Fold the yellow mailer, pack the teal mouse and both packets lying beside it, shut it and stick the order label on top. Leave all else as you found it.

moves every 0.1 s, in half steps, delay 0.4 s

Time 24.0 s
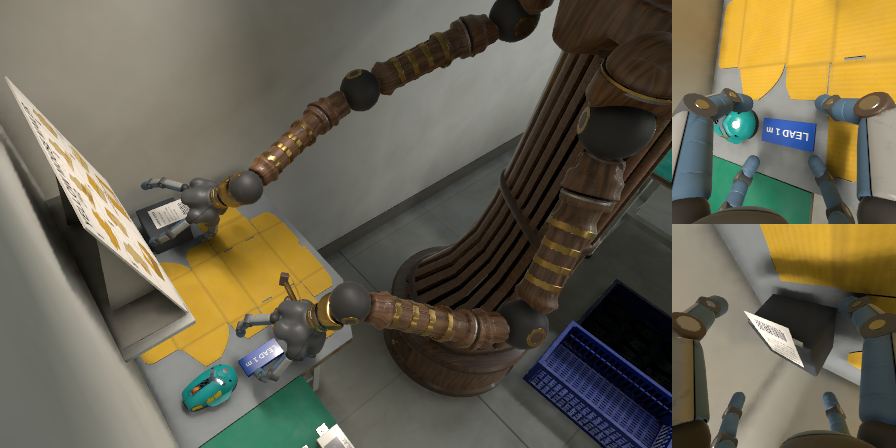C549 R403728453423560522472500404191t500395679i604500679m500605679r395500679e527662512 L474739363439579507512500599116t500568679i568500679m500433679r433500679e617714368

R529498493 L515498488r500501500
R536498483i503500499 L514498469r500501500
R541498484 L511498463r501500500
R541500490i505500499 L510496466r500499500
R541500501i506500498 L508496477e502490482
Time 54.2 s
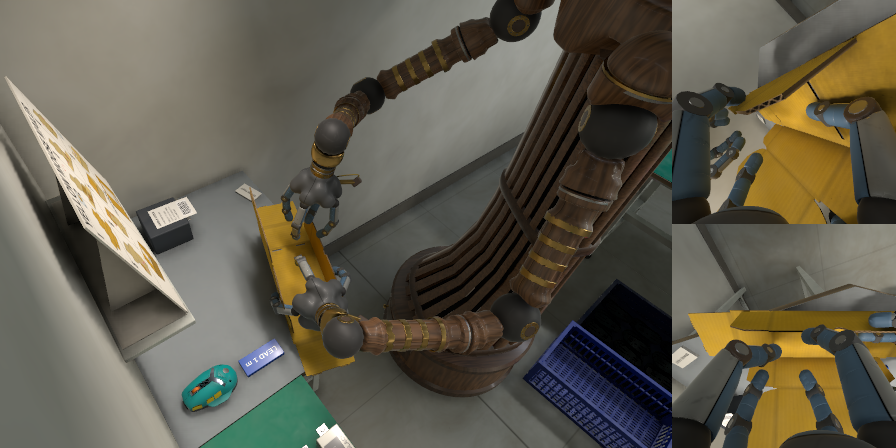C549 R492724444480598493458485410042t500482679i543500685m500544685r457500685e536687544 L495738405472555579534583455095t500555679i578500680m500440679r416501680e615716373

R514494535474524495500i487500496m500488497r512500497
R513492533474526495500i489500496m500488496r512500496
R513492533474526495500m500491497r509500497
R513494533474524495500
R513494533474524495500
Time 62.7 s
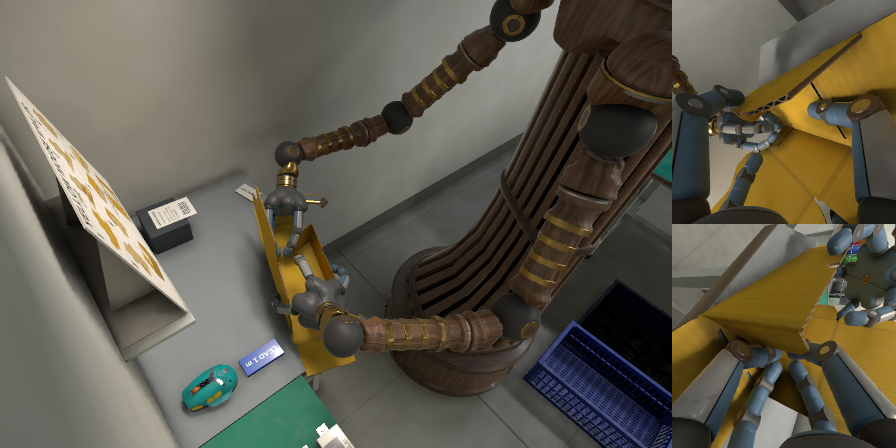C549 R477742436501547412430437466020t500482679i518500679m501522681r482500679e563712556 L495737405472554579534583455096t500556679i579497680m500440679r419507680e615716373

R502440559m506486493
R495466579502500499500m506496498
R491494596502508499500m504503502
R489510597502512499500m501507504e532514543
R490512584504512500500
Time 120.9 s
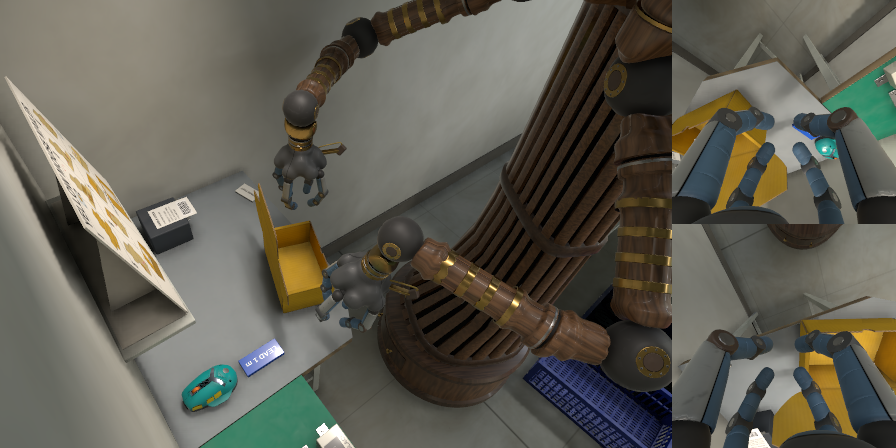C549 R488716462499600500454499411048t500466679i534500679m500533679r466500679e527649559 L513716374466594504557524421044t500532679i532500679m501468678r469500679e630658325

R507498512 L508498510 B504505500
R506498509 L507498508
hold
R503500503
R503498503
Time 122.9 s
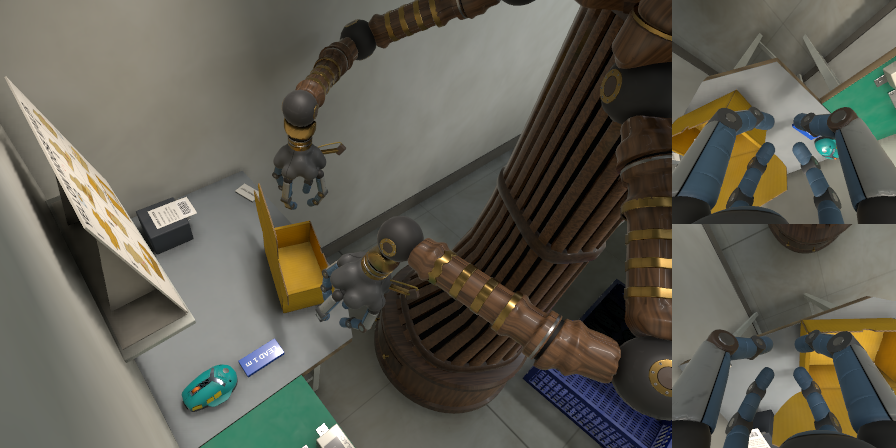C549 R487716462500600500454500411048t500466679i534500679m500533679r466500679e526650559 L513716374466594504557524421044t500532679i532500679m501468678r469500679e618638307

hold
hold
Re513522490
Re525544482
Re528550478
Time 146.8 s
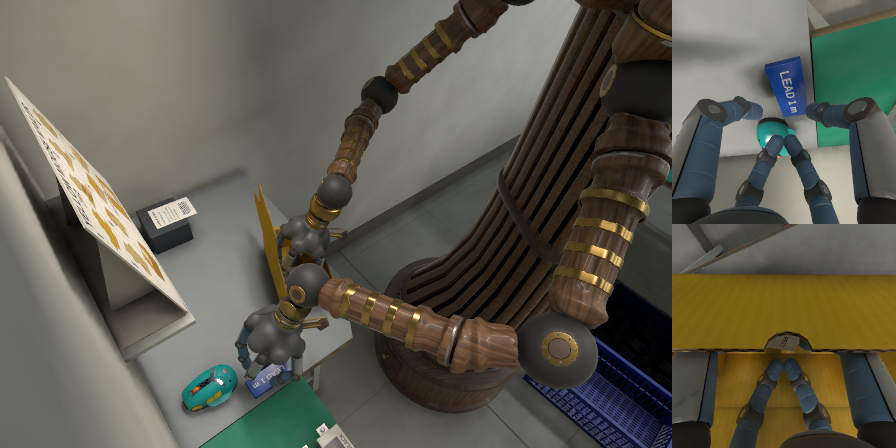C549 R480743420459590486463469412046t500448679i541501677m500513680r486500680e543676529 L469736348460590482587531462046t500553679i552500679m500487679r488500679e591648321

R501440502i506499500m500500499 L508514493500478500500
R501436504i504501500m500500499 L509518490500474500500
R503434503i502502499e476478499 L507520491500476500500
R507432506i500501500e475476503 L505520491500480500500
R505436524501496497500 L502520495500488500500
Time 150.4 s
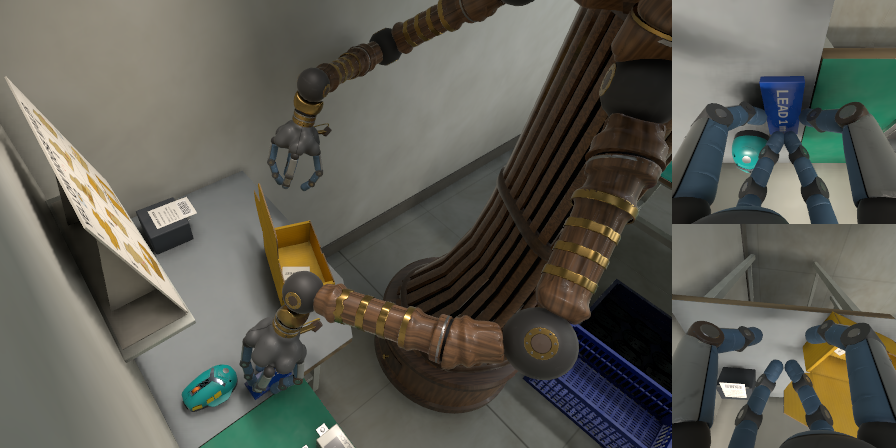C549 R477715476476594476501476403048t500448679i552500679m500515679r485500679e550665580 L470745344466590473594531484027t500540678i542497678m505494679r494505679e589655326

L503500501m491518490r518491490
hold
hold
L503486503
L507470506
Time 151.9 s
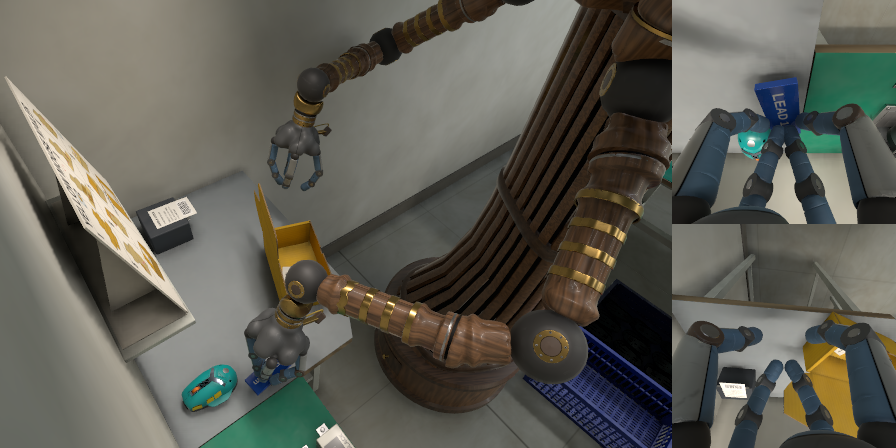C549 R477715476476594476501476403048t500448679i552500679m500515679r485500679e550664580 L472738345465590473594531484014t500535677i534494676m510501679r500511679e590652324

L582478539502520499500e559488475
L581490558e546508492
L578496572499502498500e533518502
L569494578499502498500
L545482587499504498500
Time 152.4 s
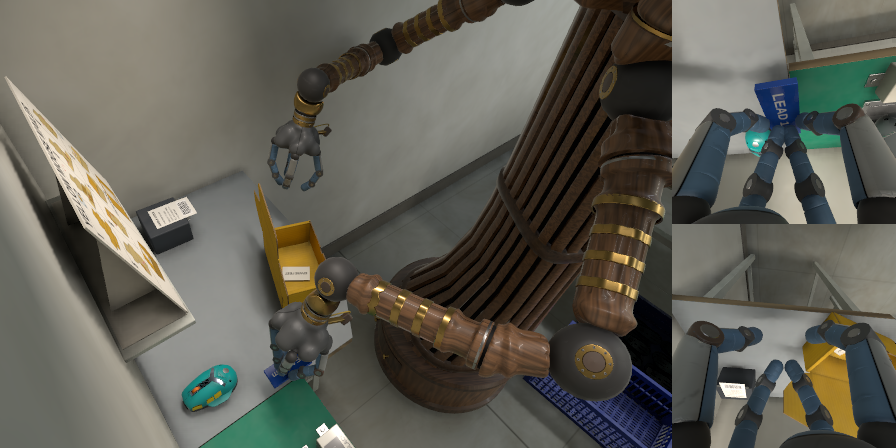C549 R478715476476594476501476403048t500448679i552500679m500515679r485500679e550664580 L487731348460590480588532465015t500535677i534494676m510501679r500511679e607648314

L520470595499506498500
L505464599499508498500
L499464601502508499500e437510527
L499464601502508499500
L497464596500508500500
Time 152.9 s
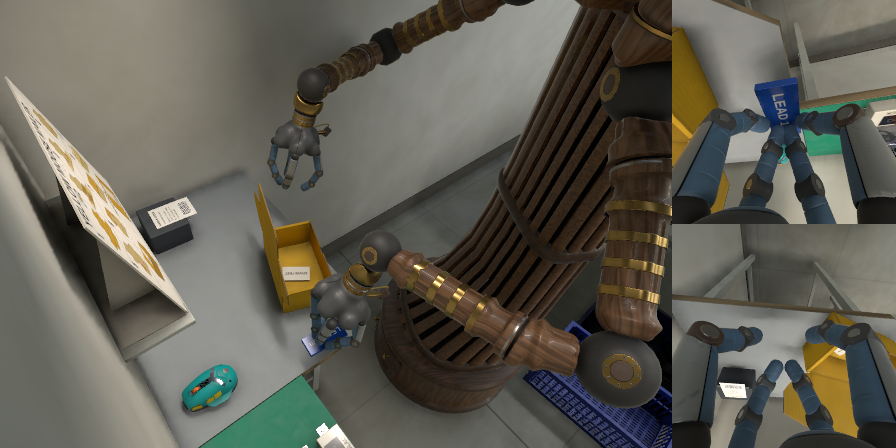C549 R477715476476594476501476403048t500448679i552500679m500515679r485500679e550664580 L503728367459590482587531462015t500535677i534494676m510501679r500511679e613652316

L485472588500506500500
L470482576500504500500
L458492568e428510546
L452498558e430506547
L450500554e437504546
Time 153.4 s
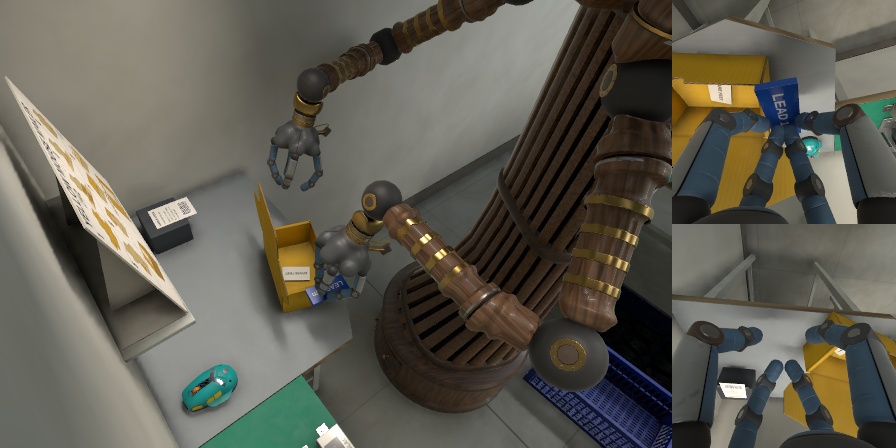C549 R477715476476594476501476403048t500448679i552500679m500515679r485500679e550664580 L502718396459590485584531455015t500535677i534494676m510501679r500511679e594656326

L452500553
L456506552
L460518546
L474538527
L488554509
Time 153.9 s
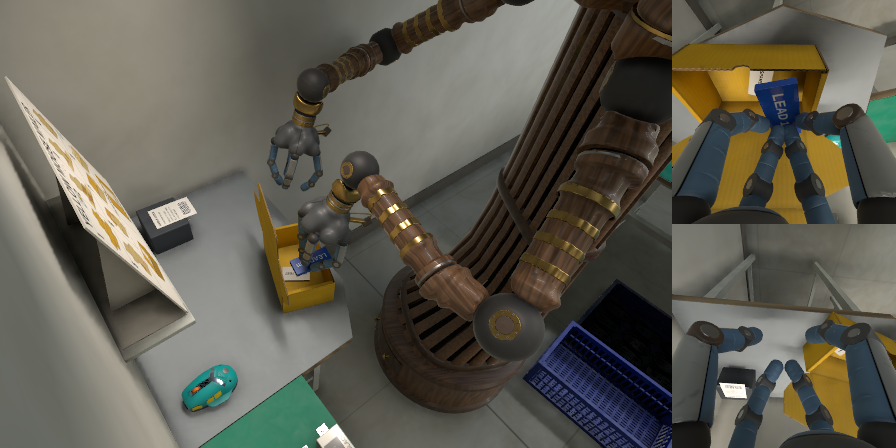C549 R477716476476594476501476403048t500448679i552500679m500515679r485500679e550664580 L491717411459590485584530454015t500535677i534494676m510501679r500511679e579658336

L496562501e508516510
L499562498e508514510
L500556496e510516509
L501548497e510516509
L502536499e506512509
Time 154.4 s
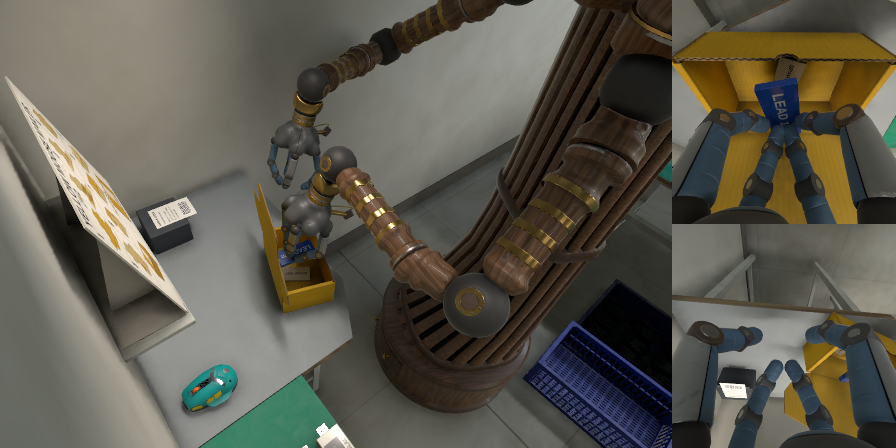C549 R477716476476594476501476403048t500448679i552500679m500515679r485500679e550664580 L481727421459590485584530454015t500535677i534494676m510501679r500511679e571662347

L502522499e502506506
L504510500
hold
L502498499
hold
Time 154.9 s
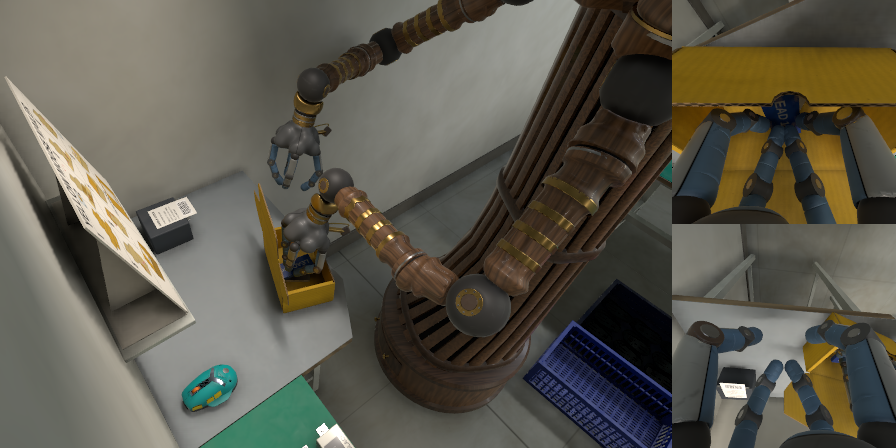C549 R477715476476594476501476403048t500448679i552500679m500515679r485500679e550664580 L481740421459590485583531454015t500535677i534494676m510501679r500511679e573665349

hold
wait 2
L503500497
hold
L502498499
hold
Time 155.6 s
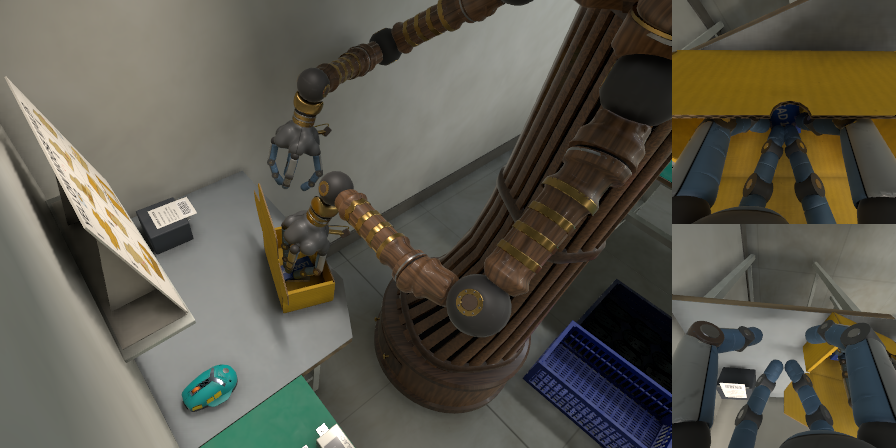C549 R477715476476594476501476403048t500448679i552500679m500515679r485500679e550664580 L481741421459590486583531454015t500535677i534494676m510501679r500511679e573666349

hold
Lt500506500i503500500m495497502r497495502
Lt500504499
Lt500504499i503500500m495497502
Lt500508501i503502500m494497502r497494502
Lt500510502i504504500m494497501r497494501
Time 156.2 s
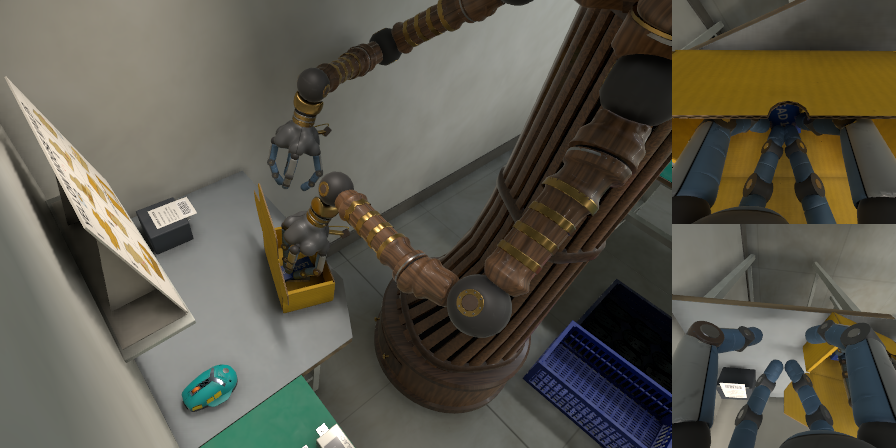C549 R477715476476594476501476403048t500448679i552500679m500515679r485500679e550664580 L481741420459590486583531454015t500535677i534494676m510501679r500511679e573666349

Lt500511502i506504501m494497501r497494501
Lt500507502i507503502m495497502r497495502
Li507502502m496497501r497496502
Li507501502m497497501
Li506501501m499497501r497498501
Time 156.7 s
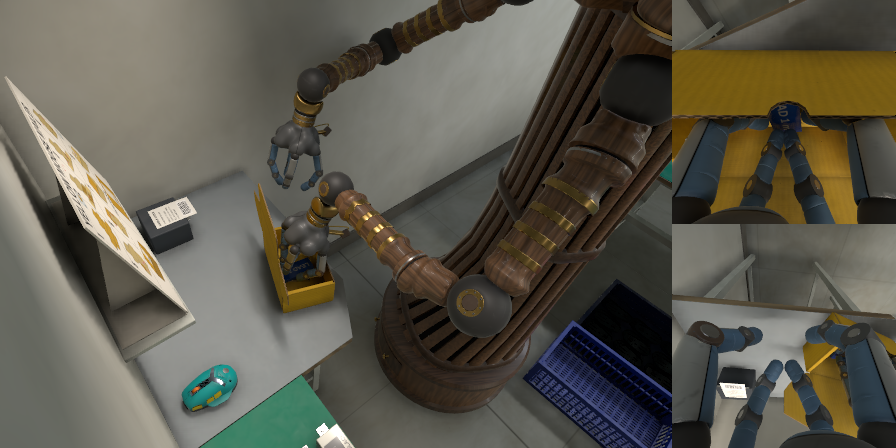C549 R477715476476594476501476403048t500448679i552500679m500515679r485500679e550664580 L481741420459590486583531454035t500547677i538497676m505492683r494505682e573666349

Li506501501m499497502r497498502
Li505501500
L502494499i504500500m499497501
L502474499m499497501r497499501
L502450499r497499501
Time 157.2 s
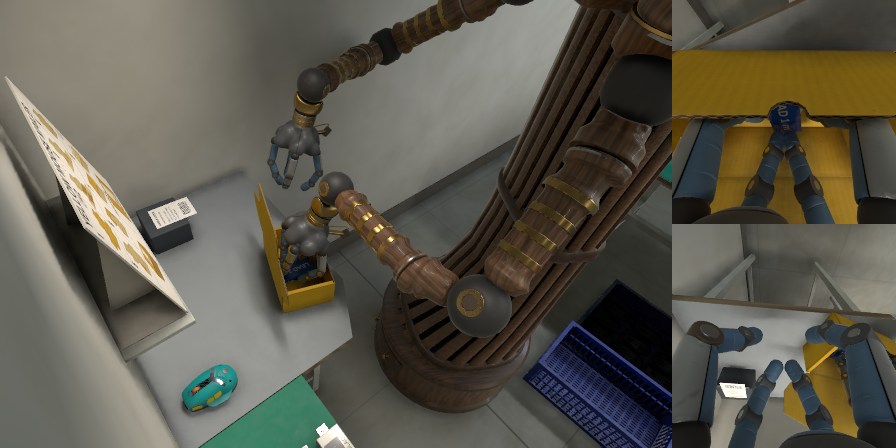C549 R477715476476594476501476403048t500448679i552500679m500515679r485500679e550664580 L481741420459590486583531454043t500552679i548500679m501489684r491502683e573666349

L503436501m500497501r497500501
L504430499m500497501r497500501e482476488
L509426496500502500500m500497501r497500501e483472485
L515426490499506498500m500497501r497500501e493472477
L535450463499514496500m500497501r497500501e521470451
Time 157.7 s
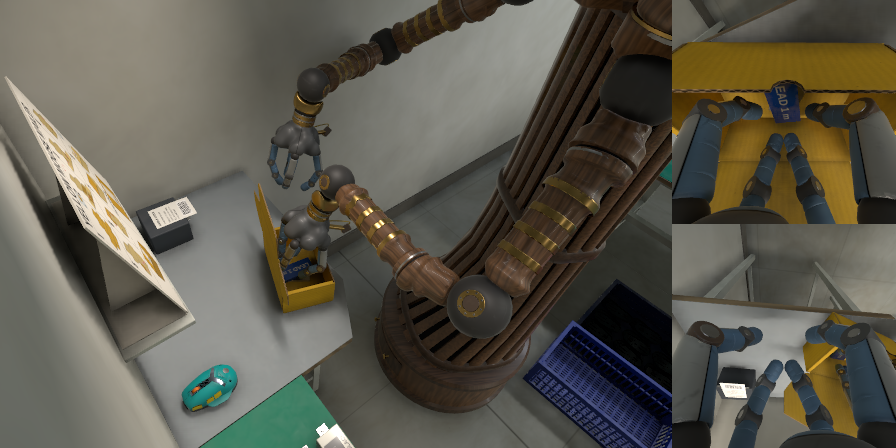C549 R477715476476594476501476403048t500448679i552500679m500515679r485500679e550664580 L481734420459590486583531454048t500552679i552500679m500485686r486500685e573664348

L552474435499524496500m500497501r497500501e552468426
L564490417498532494500m500497501r497500501e574462410
L565498410499534492500m500497501r497500501e583454409
L560504406499534492500m500497501r497500501e585444415
L549508401499536492500m500497501r497500501
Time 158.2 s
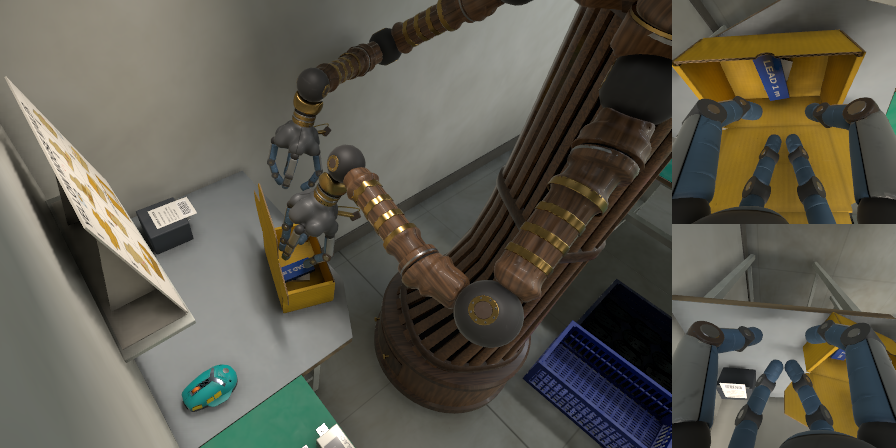C549 R477716476476594476501476403048t500448679i552500679m500515679r485500679e550664580 L486717415459590488580530447052t500552679i552500679m500480687r482500687e573657340

L532516397499536492500m500497501r497500501
L515522395499534492500m500497501r497500501
L498526396497534493500m500497501r497500501
L485528396497532493500m500497501r497500501
L476530400500532494500t500500499m500497501r497500501
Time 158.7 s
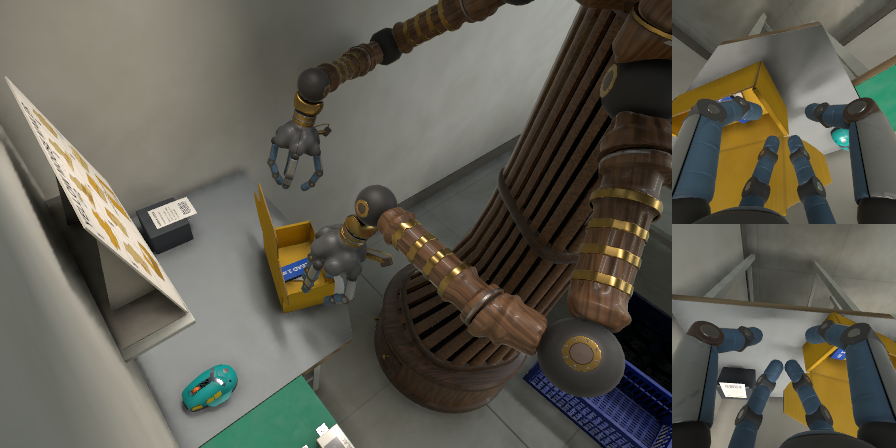C549 R477715476476594476501476403048t500448679i552500679m500515679r485500679e550664580 L501718390462592500560525424056t500552679i552500679m500476688r478500688e596644316

L466530404500532494500t500498499m500497501r497500501
L451524414498532494500t500498499m500497501r497500501
L434518425498532494500t500497499m500497501r497500501
L415512443498530494500t500498499m500497501r497500501e415484525
L404508458496528495500t500499499m500497501r497500501e403494538
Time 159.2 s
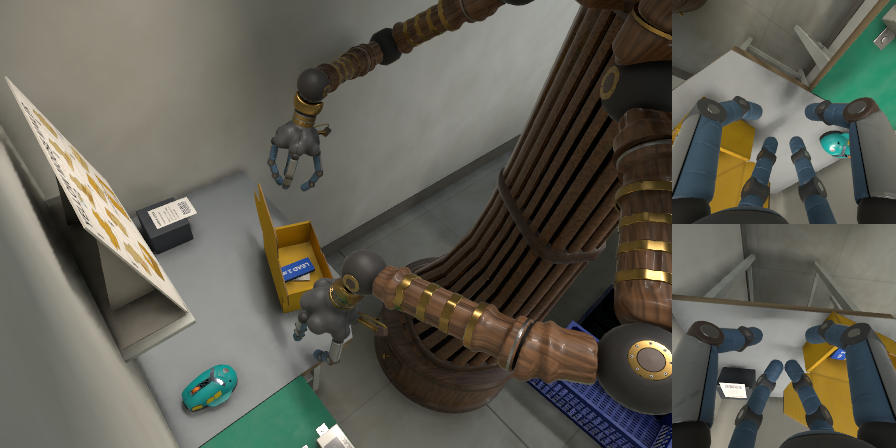C549 R477715476476594476501476403048t500448679i552500679m500515679r485500679e550664580 L498726362469595509534520408059t500551679i552500679m500472689r474500689e605628305

L398502471497528497500t500499499m500497501r497500501e397504549
L399500478497526497500t500499499m500497501r497500501
L406500481497524497500t500499499m500497501r497500501
L414500483497522497500m500497500r497500500
L421500484497520497500t500499498m500497500r497500500
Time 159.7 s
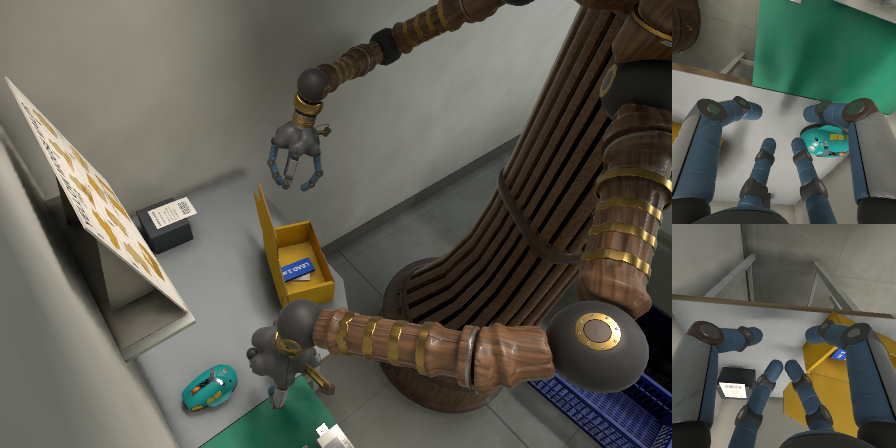C549 R477715476476594477501476403048t500448679i552500679m500515679r485500679e550664580 L473731345479596516505518402061t500548677i552500679m500468690r469500690e582622312

L430502487497518497500e405510591
L456500492496512500500t500498498m500497500r497500500
L484498498t500497498r497500500
Lr498500500
Lt500499500m500502499r501500499
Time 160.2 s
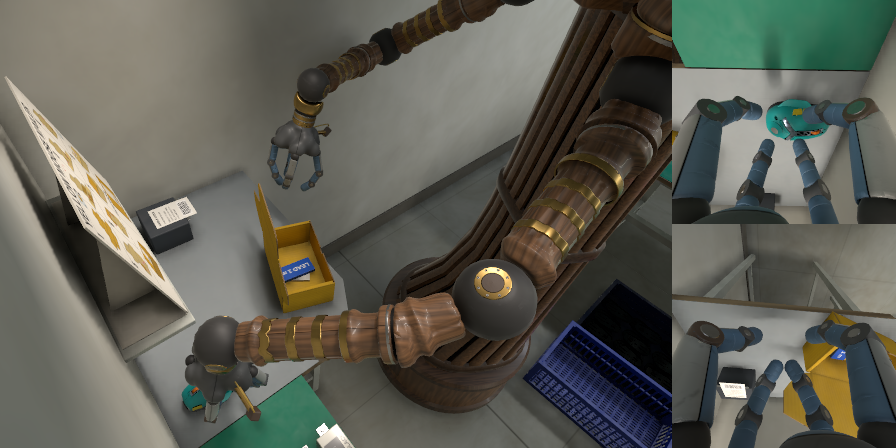C549 R477715476476594477501476403048t500448679i552500679m500515679r485500679e550665580 L451732340486597520487518402062t500547675i552500679m500465690r466500690e562626328

Lt500501501m500503499r503500499
Lt500502502m500503499r503500499
L501498504t500502502m500504499r504500499
L502496506t500503502
Lm500503499r503500499
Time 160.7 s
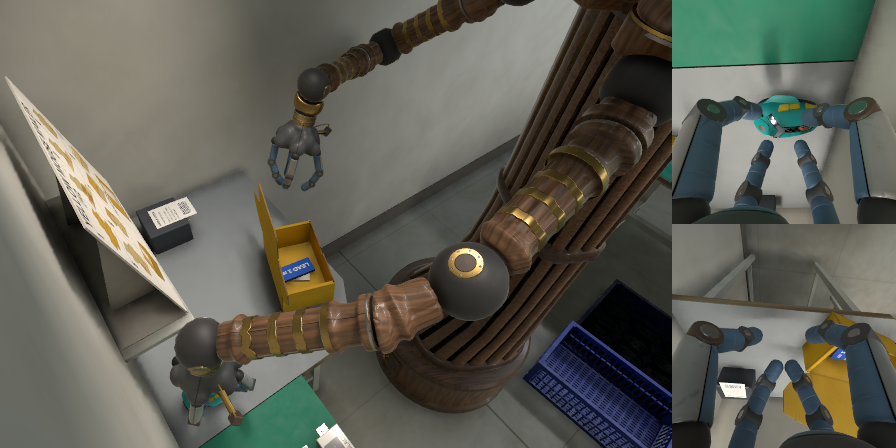C549 R478715476476594476501476403048t500448679i552500679m500515679r485500679e550665580 L447732338486597518483516403060t500544674i552500679m500465690r465500689e555626335

Lt500502501m500502499r502500499
Lt500501501m500502499r502500499
L503498503m500502499r502500499
Lt500510501i507500501m500497500r497500500
hold
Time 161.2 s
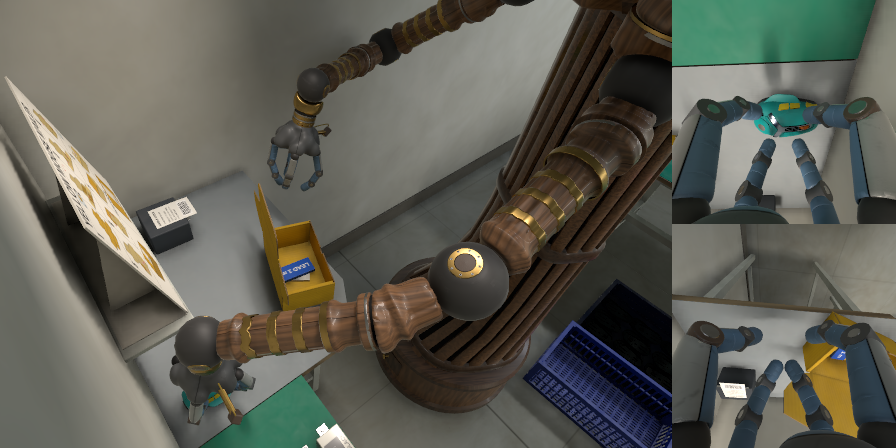C549 R477715476476594476501476403048t500448679i552500679m500515679r485500679e550665580 L447732339486597518483516403059t500547676i552500679m500469688r469500688e555626335

Lt500510501i507500501
Lt500510501i506500500m500497500r497500500
Lt500509501i505500500m500497500r497500500
Lt500507500i505500500m500497500r497500500
Li505500500m500497500r497500500
Lt500503500i505500499m500497500r497500500
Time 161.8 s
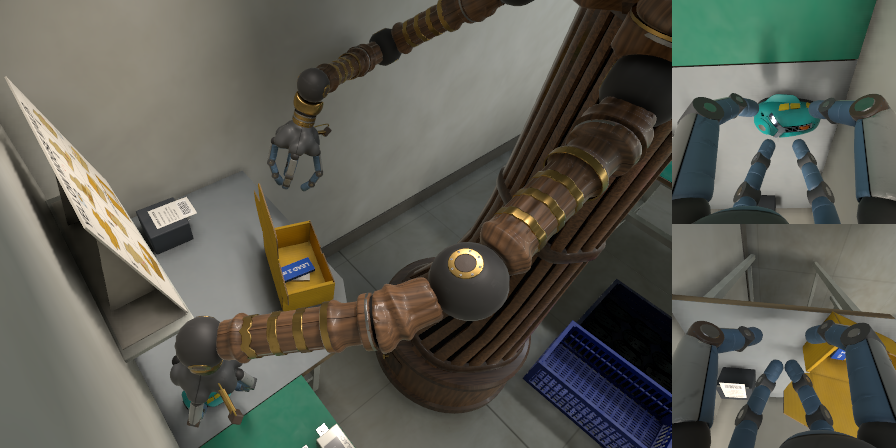C549 R477715476476594476501476403048t500448679i552500679m500515679r485500679e550665580 L447732339486597518483516403073t500560678i560500680m500467688r467500688e555626335

Lt500503501i505500499m500497500r497500500
Li504500500m500497500r497500500
Li503500500m500497500r497500500
Lm500497500r497500500
Lm500497500r497500500
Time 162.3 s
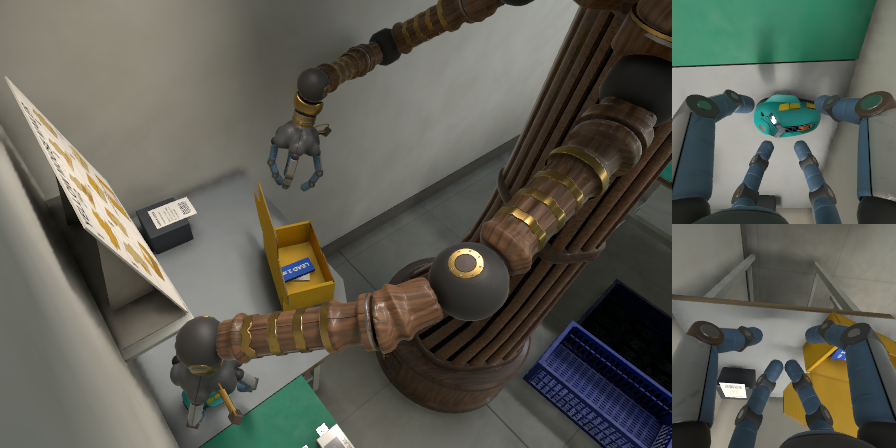C549 R477715476476594476501476403048t500448679i552500679m500515679r485500679e550665580 L447732339486597518483516403085t500568678i566500679m500463688r464500688e555626335

Lm500497500r497500500
Lm500497500r497500500
L503496501m500497500r497500500
Lm500497500r497500500
Lm500497500r497500500
Lm500497500r497500500
Lm500497500r497500500
Lm500497500r497500500
Lm500497500r497500500
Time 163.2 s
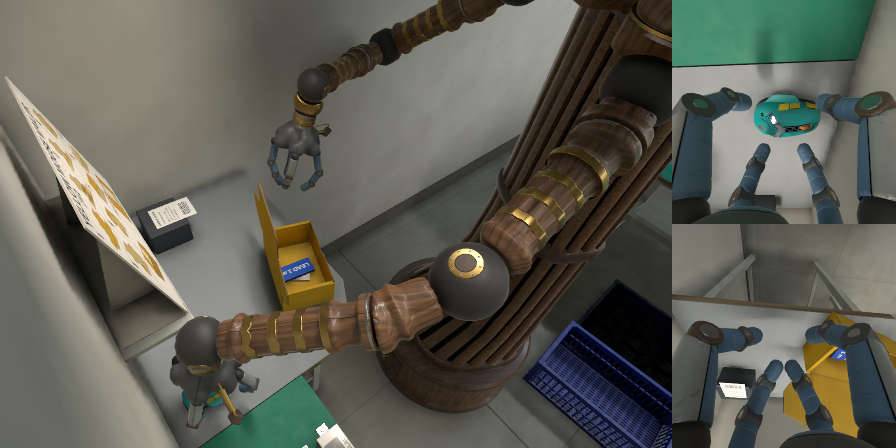C549 R477715476476594476501476403048t500448679i552500679m500515679r485500679e550665580 L447732339486597518483516403095t500570679i570500679m500455688r455500688e555626335

Lm500497500r497500500
Lm500497500r497500500
Lm500497500r497500500
Lm500497500r497500500
Lm500497500r497500500
Lm500497499r497500499
Lm500497499r497500499
Lm500497499r497500499
Lm500497499r497500499
Lm500497499r497500499
Lm500497499r497500499
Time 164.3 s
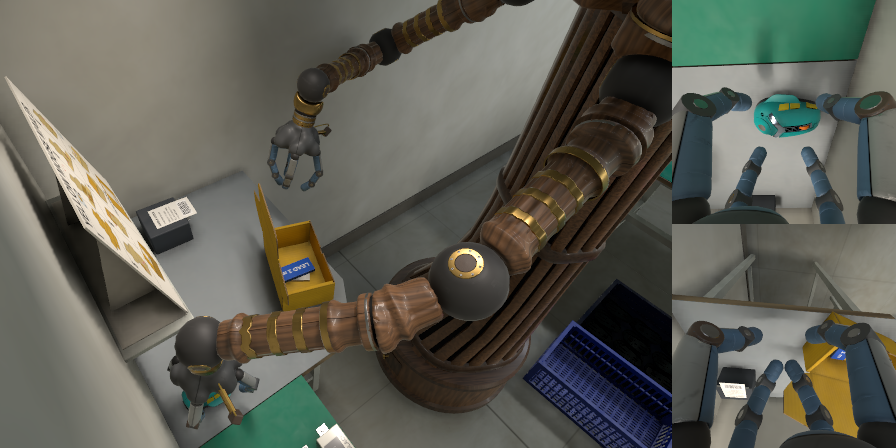C549 R477715476476594476501476403048t500448679i552500679m500515679r485500679e550665580 L447732339486597518483516403104t500570679i570500679m500447687r447500687e555626335

Lm500497499r497500499
Lm500497499r497500499
Lm500497499r497500499
Lm500497499r497500499
Lm500497499r497500499
Lm500497499r497500499
Lm500497499r497500499
Lm500497499r497500499
Lm500497499r497500499
L497506508m500497499r497500499
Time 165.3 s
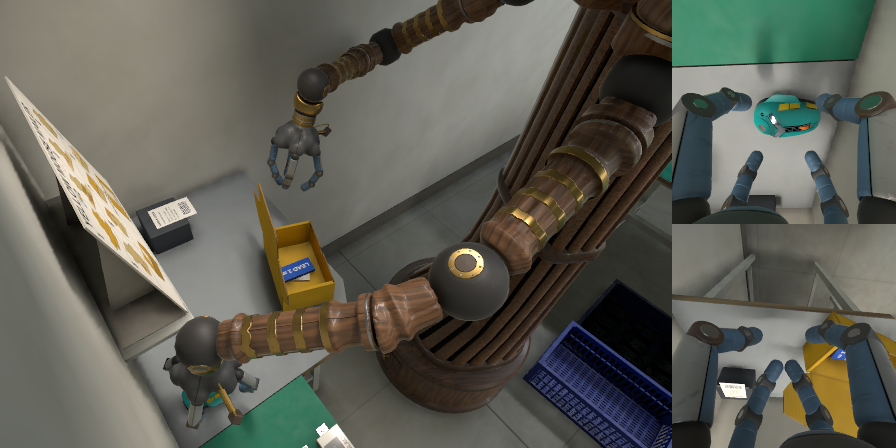C549 R477715476476594476501476403048t500448679i552500679m500515679r485500679e550665580 L447732339486597518483516403112t500570679i570500679m500438684r439500684e555626335

L489520515500498500500m500497499r497500499
L487534516m500497499r497500499
L495542509m500497499r497500499
L501540504m500497499r497500499
R503498501 L505538502m500497499r497500499
L504526500m500497499r497500499
Lm500497499r497500499
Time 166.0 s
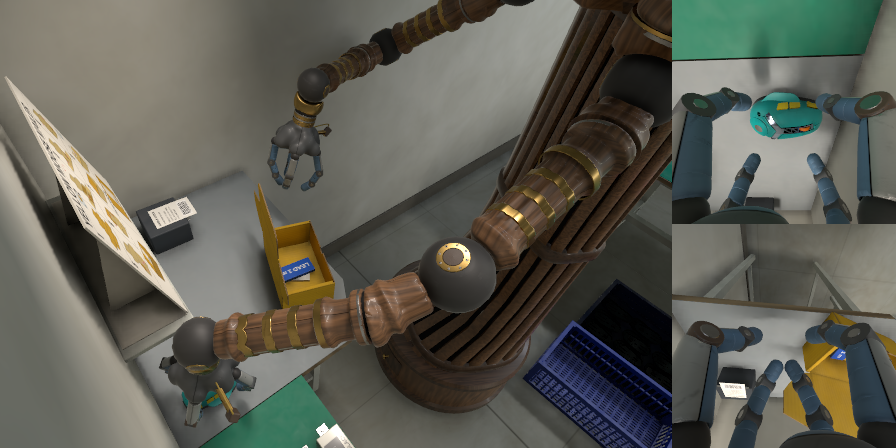C549 R477715476476594476501476403048t500448679i552500679m500515679r485500679e550665580 L445737341487597519484516403117t500570679i570500679m500434682r434500682e551629341

L503498501m500497499r497500499
Lm500499499r499500499
Lt500499500m500499498r499500498
Lt500495500i495500500m500504499r504500499
Lm500504499r505500499
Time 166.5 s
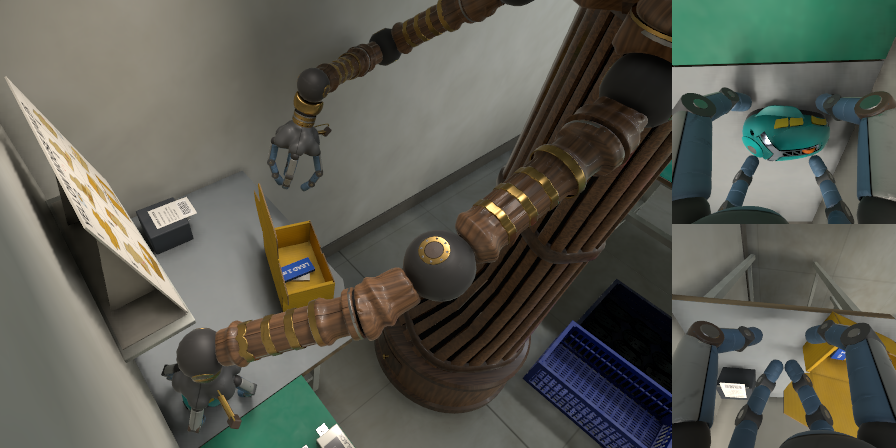C549 R477715476476594476501476403048t500448679i552500679m500515679r485500679e550665580 L445745341487597518484516403121t500570679i570500679m500429681r429500681e548634348

Lt500495500m500505500
Lt500495500i495500500m500505500r505500500
Lt500495500i495500500m500505500r505500500
Lt500495500i495500500m500505500r505500500
Lt500495500i495500500m500505500r505500500
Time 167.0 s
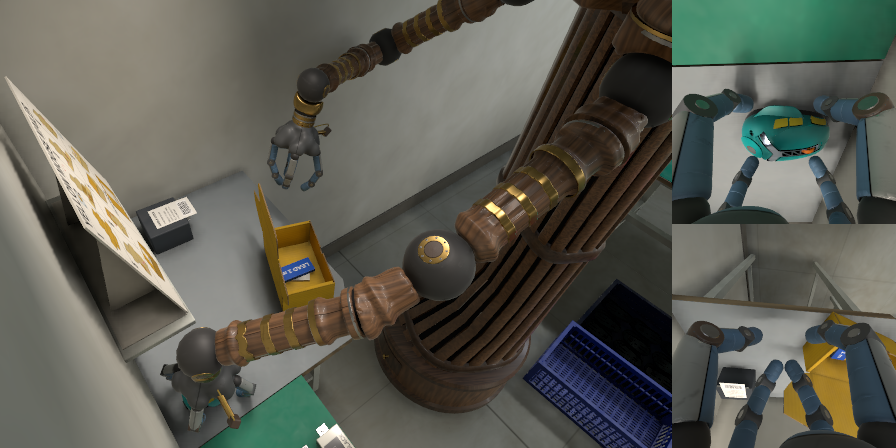C549 R477715476476594476501476403048t500448679i552500679m500515679r485500679e550665580 L444746341487597518484516403114t500565679i566500679m500431679r432500679e548634348

Lt500495500i495500500m500505500r505500500
Lt500494500i495500500m500506500r505500500
Lt500494500i495500500m500506500r505500500
Lt500494500i495500500m500506500r505500500
Lt500494500i500501500m500506500r505500500
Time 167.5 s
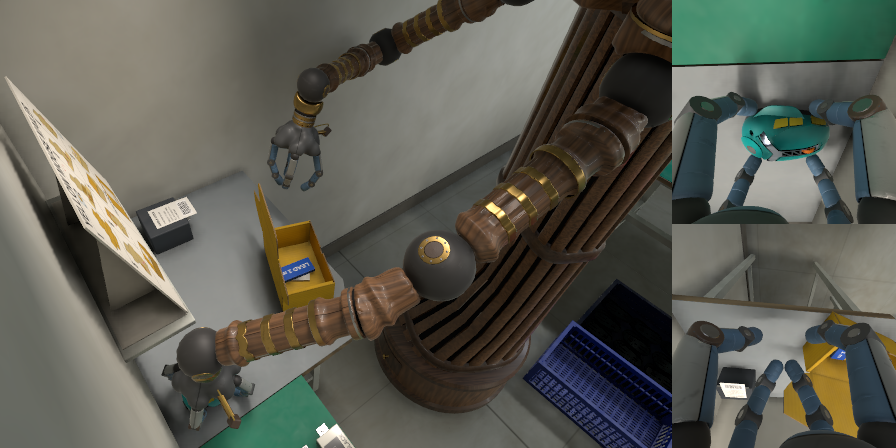C549 R477715476476594476501476403048t500448679i552500679m500515679r485500679e550665580 L444746341486597518484516403099t500557679i559500679m500439679r439500679e548635348

Lt500494500m500506500r505500500
Lt500499500i502500500m500501500r505500500
Lr505500500
Lt500498499i499500500m500503499r501500500
Lt500492498i491500498m500510497r507500498
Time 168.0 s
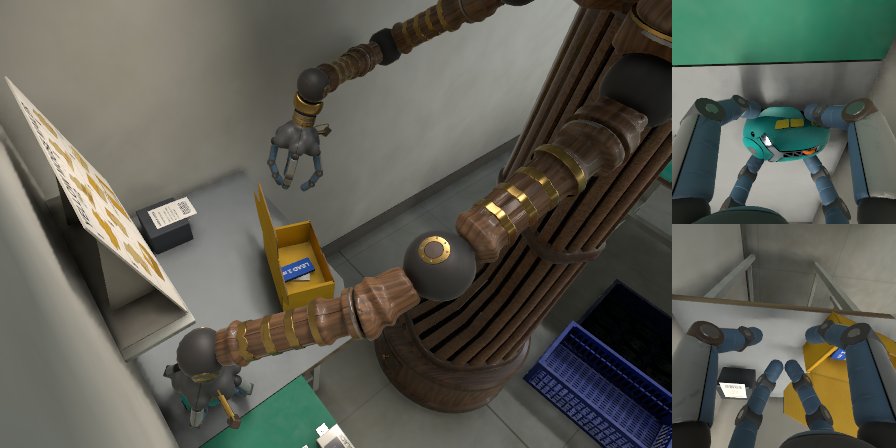C549 R477715476476594476501476403048t500448679i552500679m500515679r485500679e550665580 L444746341486597518484516403085t500550679i555500679m500445680r446500679e548635348

Lt500487496i484500496m500517495r513500496
Lt500484495i481500495m500521494r518500494
hold
Lt500487496r518502495
L505486502i484498496
L506472500
L507462495
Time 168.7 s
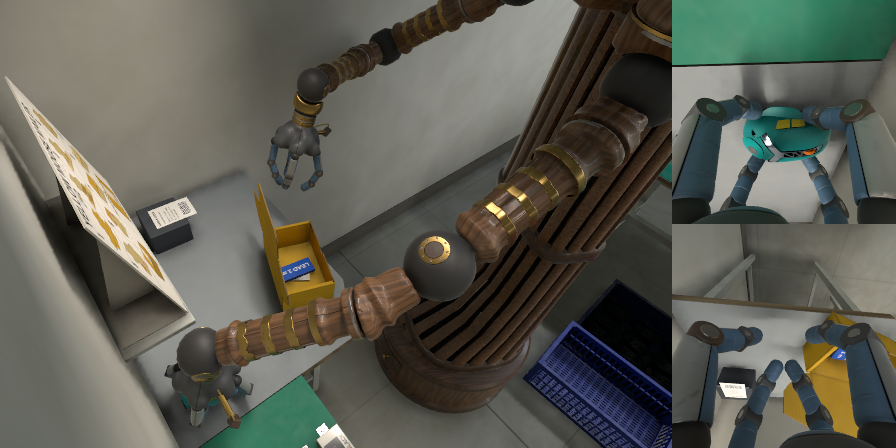C549 R477715476476594476501476403048t500448679i552500679m500515679r485500679e550665580 L444746341486597518484516403079t500546679i552501678m500447679r449499678e548634348

L509458496e502476482
L507460497
L506460498i485496496r518504495
L506474500
hold
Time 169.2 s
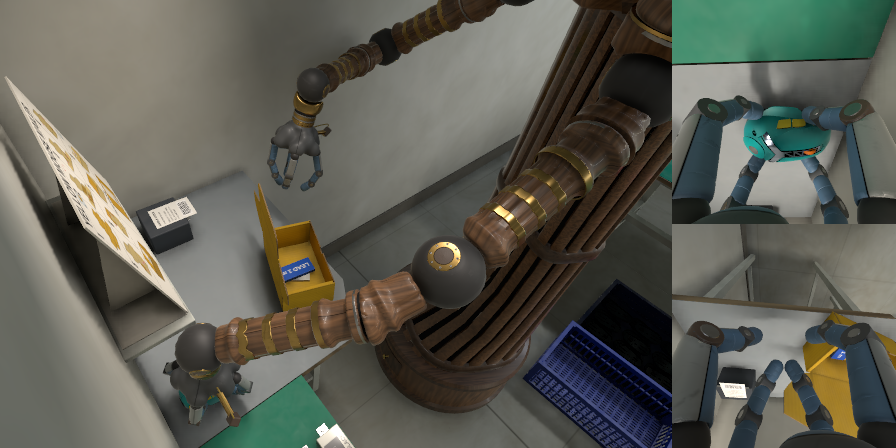C549 R477715476476594476501476403048t500448679i552500679m500515679r485500679e550665580 L445740341486597518484516403079t500546679i552501678m499448679r449499679e551632343

L503496503
hold
hold
L521494505500496500500
L549492511499488498500
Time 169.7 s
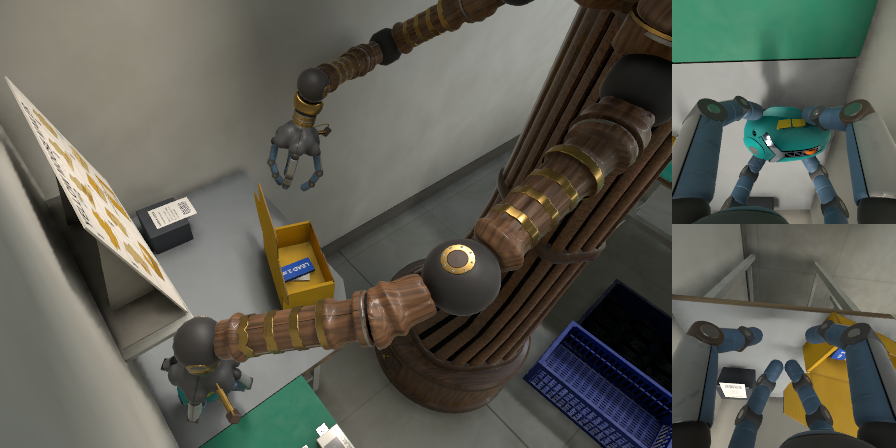C549 R477715476476594476501476403048t500448679i552500679m500515679r485500679e550665580 L446734340486597518484516403079t500546679i552501678m499448679r449499679e553627338

L572490514499484498500e560486435
L585490518500482500500i485496495m502519495r519504494e568482432
L594490519502478499500e572484437
L601492522501476497500e570484444
L604490524500476496500e569482451
L605490525500476496500e569486458
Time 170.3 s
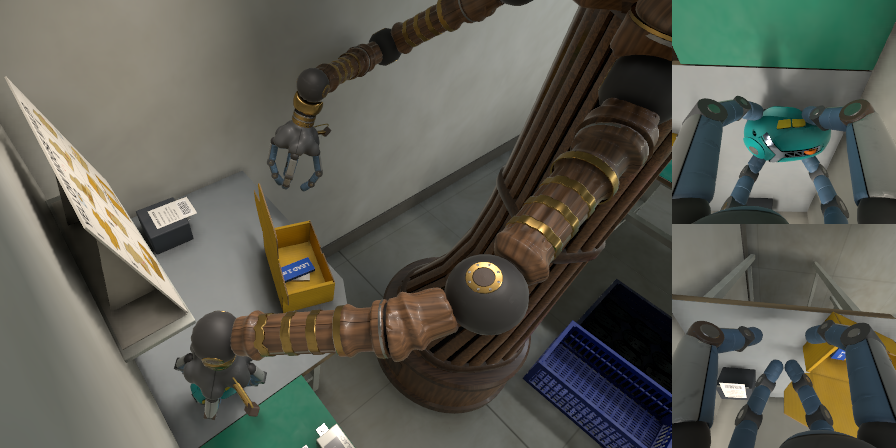C549 R477716476476594476501476403048t500448679i552500679m500515679r485500679e550665580 L454733342486598516492515402079t500546679i552501678m499448679r449499679e562625327

L603488528501476497500e564482462
L599486538501476497500
L587482552502474495500
L567476572502474495500
L550472590500476496500i486495496m503519495r519505494
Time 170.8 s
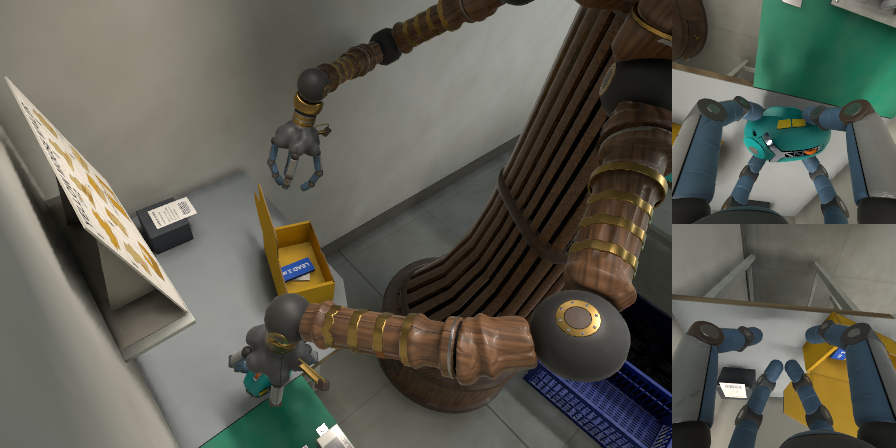C549 R477715476476594476501476403048t500448679i552500679m500515679r485500679e550665580 L484731348483598512517514402079t500546679i551500678m499448679r449499679e588618308

L543470597499476496500
L542470595499474496500e475508512
L544470595500474496500e472512515
L544470595500476496500e469520519
L539472594501476497500e463528525
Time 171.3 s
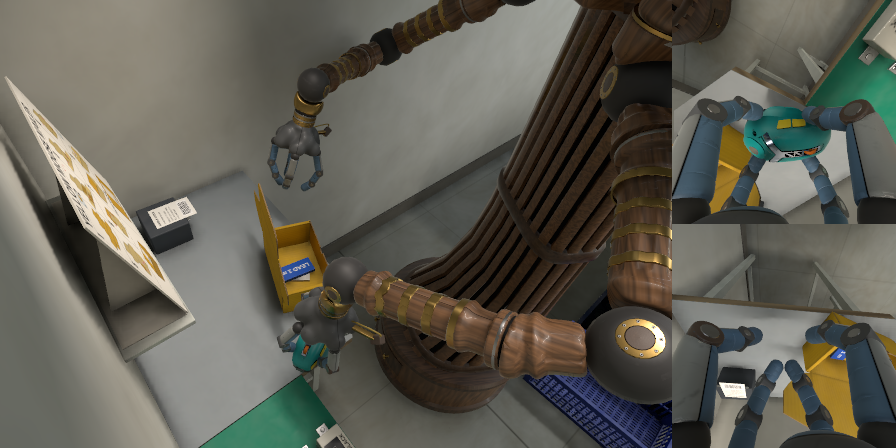C549 R477715476476594476501476403048t500448679i552500679m500515679r485500679e550665580 L502726363483598509538515409079t500546679i551500678m499448679r449499679e596617305

L524476589499474498500e450530532
L492482578499476496500e433530544
L465492570500478496500e425528551
L451496562501478497500
L450498558499478498500
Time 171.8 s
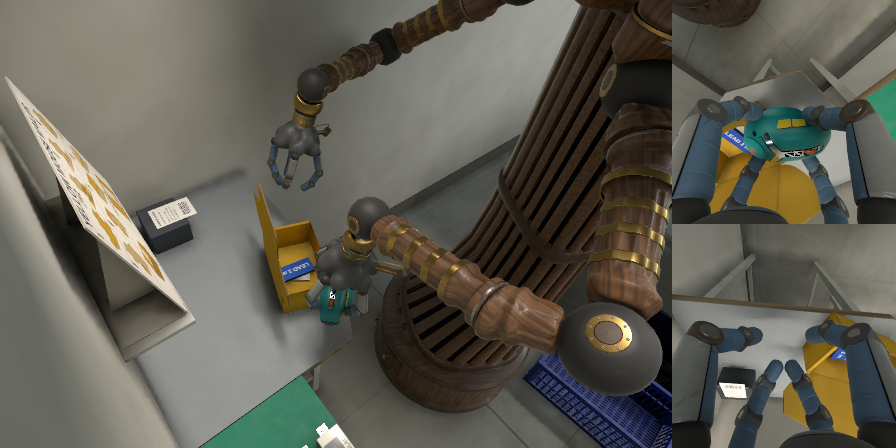C549 R477715476476594476501476403048t500448679i552500679m500515679r485500679e550664580 L514718391484599503561513422079t500546679i551500678m499448679r449499679e587623310

L451496556499478498500
L451496556500478500500
L450496554498480501500e439512558
L452500553498480501500e440508560
L455508550500480500500t499488496i485494495m504518495r519506493
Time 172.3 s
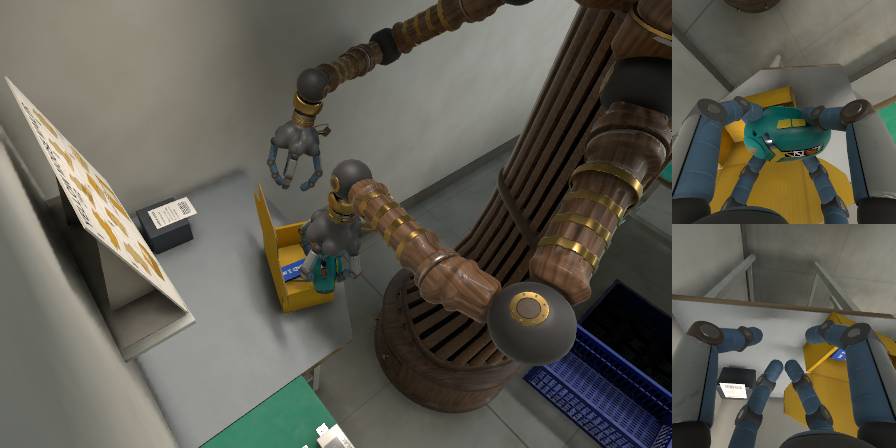C549 R477716476476594476501476403048t500448679i552500679m500515679r485500679e550664580 L505716407487599500576510436079t500546679i551500678m499448679r449499679e571629322

L462524541500484500500
L476544522
L491558506501498502500
L497562497e506530515
L499560496e503524514
